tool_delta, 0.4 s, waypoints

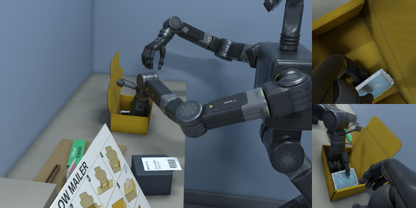R 36 479 1665, 0 97 -24, -71 -17 -68, 39, tips 15 20 125, 21 74 125, 4 74 125, -12 75 121, -28 77 109. L -51 644 1521, -19 45 87, 6 -88 47, 16, tips 15 -31 124, 24 -63 125, 6 -62 125, -10 -40 65, -21 -39 59. Base. Camera 1502, 3 37 93, 100 -8 0

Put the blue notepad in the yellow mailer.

R500500500500500500501t500500500i500500500m500500500r500501500l500501500 L506491484526498508512t500506500i500494500m500488501r500500500l500500500 B500500500
